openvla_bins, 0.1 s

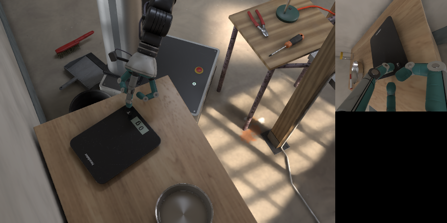R -111 -25 1098, -33 93 16, 22 -9 97, 9, tips 0 0 147, 16 9 109, -16 9 109. Camera 1000, 3 -50 -86

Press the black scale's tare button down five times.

128 123 120 127 128 128 17 128 128 128 128 128 128 128 128 128
